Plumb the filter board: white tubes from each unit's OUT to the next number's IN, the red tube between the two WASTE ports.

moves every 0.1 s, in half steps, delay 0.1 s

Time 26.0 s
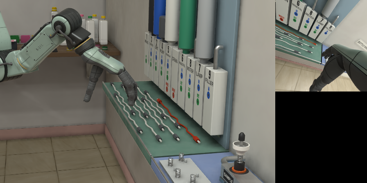C514 R480591589500600500600500493115t519487648i527625649m505626650r484626645e390576632

hold
Rm500498500
Ri497500500m500477498r500488501
Ri495500500m501448482r500451492
Ri493500499m502437455r502431465
Rm502456451r503443438
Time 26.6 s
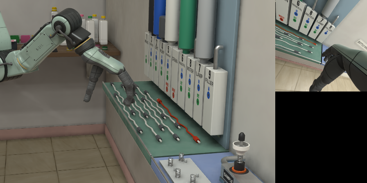C514 R480591589500600500600500493091t519487648i522623649m506570628r483573634e390576632

Rm502482466r504475447
Rm501496487
Rm500499493r500500492
Rm500500495
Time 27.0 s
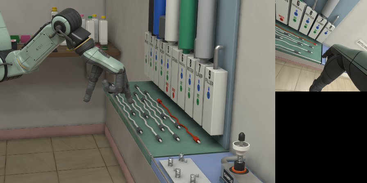C514 R480591589500600500600500493081t520487647i520621650m508553595r487548581e390576632

Rm500500496 B500500504
B502500514
B504500527
R503500503 B505500540
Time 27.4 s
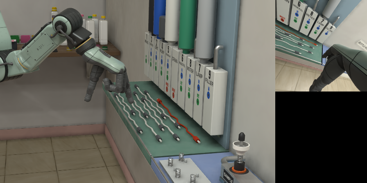C514 R482591593500600500600500495081t520487647i520621650m508553590r487548580e392576634

B506500549
R501500504 B507500555
B507500557
B506500556
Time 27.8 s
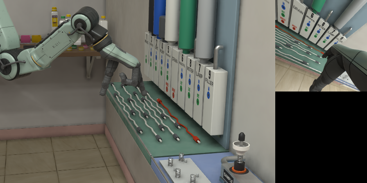C514 R495591621500600500599500513081t520487647i520621650m508553590r487548580e399576644

B506500550
B506500543
B504500532
R500500497 B502500520
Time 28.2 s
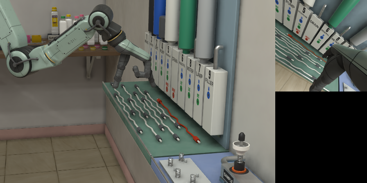C514 R501591641500600500597500525081t520487647i520621650m508553590r487548580e403576653

hold
R499498496
hold
hold
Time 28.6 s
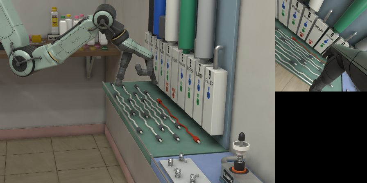C514 R502591644500600500596500527081t520487647i520621650m508553590r487548580e403576653

hold
hold
R499500499499500499500t500501500i499500500
R499502499497500500500t500504501i500497500
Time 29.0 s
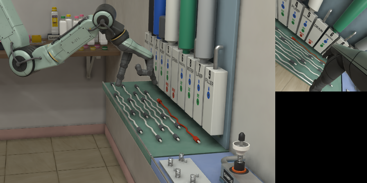C514 R502591644500600500596500527080t520487648i520621650m508553590r487548580e403576653

R500502497496500498500t500507501i500493500
R501504499496500498500t500509501i500491500
R500506497496500498500t500510500i500491500
R499510493494500500500t500510500i500491500
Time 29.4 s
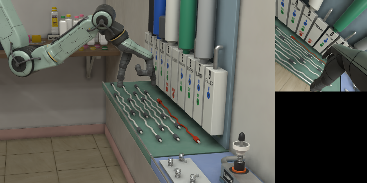C514 R502592643501600497596500527064t520498649i519610650m508553590r487548580e402577654

R497512491493502498500t500510500i500490497
R499516490493502498500t500510499i500489491
R497518489492500497500t500510495i501490487
R498520486489500497500t500511487i502491484
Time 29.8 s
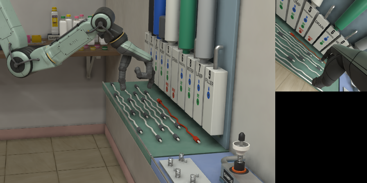C514 R502595640502600491596500526043t520512647i520594641m508553590r487548580e400578655

R498526480486502497500t502511482i503492489
R498532477483502497500t502508486i502492495
R496536476482502495500t501507492i501491499
R496536476482502495500t500508498i500495500
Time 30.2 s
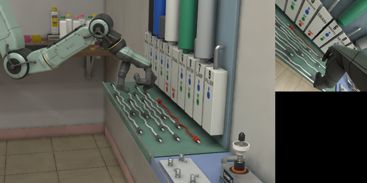C514 R502602635505598479597500525025t522524629i523583630m508553590r487548580e395580657

R496536476482502495500t500509499i500495500
R496532476482502495500t500507500
R496534476482502495500t500501500i500498500
R498534477482502495500t500501500
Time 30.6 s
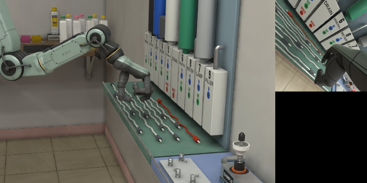C514 R501609629508594466597501523014t522533629i523579630m508553590r487548580e390582658

R498530483485500495500t500498500
R499524490487500495500t501501499i501497499m500500499r500500499
R499520496492500497500t500501500i500499500m500499500r499500500
R497520497493500498500i500499500m500499500r500500499
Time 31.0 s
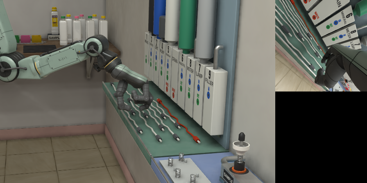C514 R501614626510590458597500523013t522533628i524577630m508552589r487548580e386583660

R499516499493502498500i500501500m500500501r500500501
R500512500t500501500i500501500
R500510500499500499500
hold
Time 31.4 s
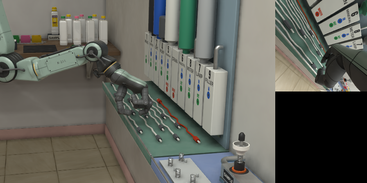C514 R501618626510588454597500522012t522534629i524578630m508552590r487548580e385584661

R499504501r500500499
R499504501
hold
hold
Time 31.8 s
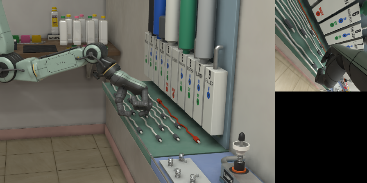C514 R500618626511588454597500522012t522534629i524578630m508552590r487548580e384584661

hold
R500508503
R500516506
R503530509497500500500
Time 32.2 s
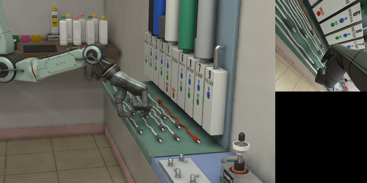C514 R500620626510588455597500522012t522534629i524578630m508552590r487548579e384584661

R504538513497502500500
R503538511
R501532504
R500522500
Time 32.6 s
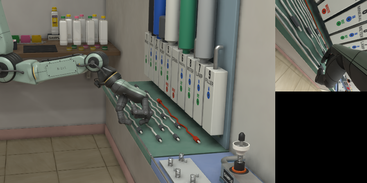C514 R501629628510588453598500521012t522534629i524578630m508552590r487548579e383584662

R500512500
hold
hold
hold
R500502500t500503500i500497500
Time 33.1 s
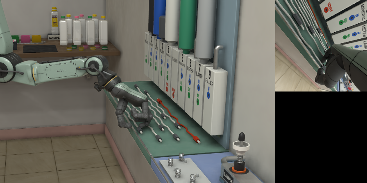C514 R501630628510588453598500521012t522534629i524578630m508552590r487548579e383584662

R501504501t500505500i500495500
R503504500
R503502500i500495500
Ri500496500
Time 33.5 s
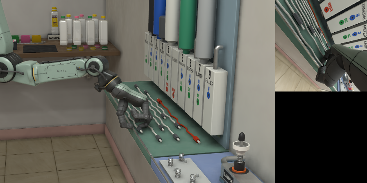C514 R502630628510588453598500521005t522539629i524573630m508552590r487548579e383584662

R501500501t500496500i500496500
Ri500495500
Rt500497500
R500502500i500495500
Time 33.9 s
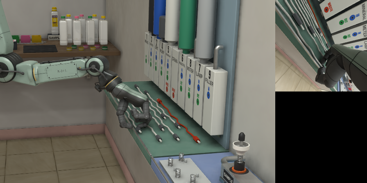C514 R502630628510588453598500521006t522535629i524568630m508552590r487548579e383584662

Ri500495500
hold
Ri500495500
R497500500
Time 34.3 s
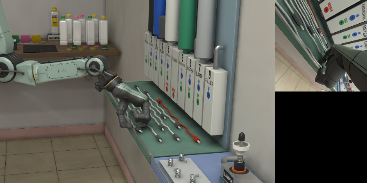C514 R502630628510588453598500521004t522535629i525564631m508552590r487548579e384584662

R496498498i501495499
R494498497t500502500i500498499m500500499
R493498498t500505499i501495497m500500497r500500498
R493498498t501508497i502492495m500499496r500500496
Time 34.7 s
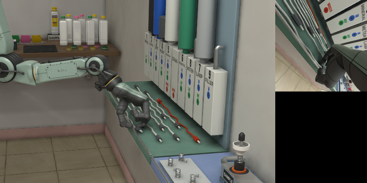C514 R502629629510588453598500522002t522537629i525564632m508552589r487548579e383584662

Rt501507497i502491495m500500496
R496500498t500506498i501493496m500500496r500500496
Ri501493497m500500496r500500497
R499494499m500500496r500500497
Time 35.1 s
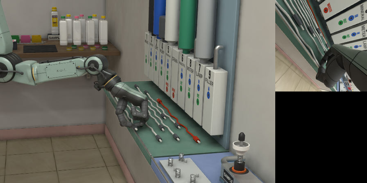C514 R501629628510588453598500521000t523541628i526560630m508552583r487548574e383584662

R501488499t500503500i501495498m500500496r500501497
R503482500t500504499m500500496r500501497
R506476500m500501498r500501498
R504484502r500502499
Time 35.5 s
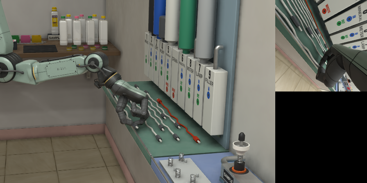C514 R501625628510588453598500521000t523541628i526560631m508553578r487550570e383584662

hold
Rm500501499r500501499
hold
R500498500t500505498
R500494500499498501500m500500499r500500499
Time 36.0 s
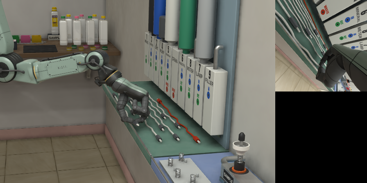C514 R501625628510588453598500522000t523541628i526560631m508554577r487551569e384584662

R503486500494496503500i501495496
R509476495483488511500m500500499
R514470489473480520500i500494496r500501499
R523468481467476526500t500506498i500494496
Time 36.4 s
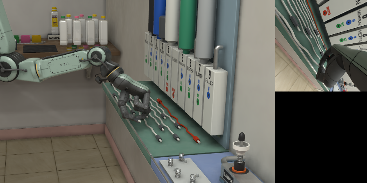C514 R503620627508582444595511530000t523541628i526560631m508554576r487551568e388583662

R531468471464476529500m500500499
R535468467464474529500
R535468467464474529500t500505498i501495496
R534470466462474527500i501494496
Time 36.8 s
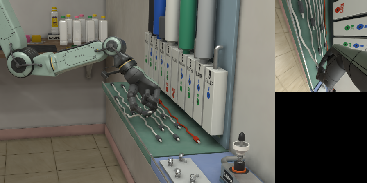C514 R510612619505565424582541540000t523541628i525560631m508554576r487552568e402577660

R535472464464474526500t500506498i501493496
R536472463464474526500t501507497i502493495
R536472463462474527500t501508497i502492495
R535472464462474527500
